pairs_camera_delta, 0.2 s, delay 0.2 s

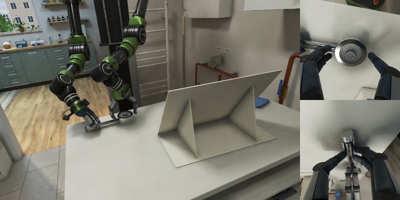R -250 114 873, 51 69 52, -37 -37 85, 15, tips 0 -17 145, 12 17 146, -12 14 145. L -124 68 909, 7 90 42, 90 -23 36, 90, tips 0 54 145, 12 -53 147, -12 -53 146. Base. Camera 480, -8 -90 -43

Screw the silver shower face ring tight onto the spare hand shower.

R: position x=+0 y=+1 z=+0 rotation rx=+0.0 ry=+0.0 rz=+0.1 grip=-15 thumb thumb_x=+0 thumb_y=+18 thumb_z=-7 index index_x=+0 index_y=-17 index_z=-7 middle middle_x=+0 middle_y=-14 middle_z=-6 | L: position x=+2 y=-2 z=-1 rotation rx=-4.1 ry=-54.4 rz=-26.1 grip=-1 thumb thumb_x=+0 thumb_y=+0 thumb_z=+0 index index_x=+0 index_y=+0 index_z=+0 middle middle_x=+0 middle_y=+0 middle_z=+0 | base forward=+0 left=+0 turn_left=+0.0
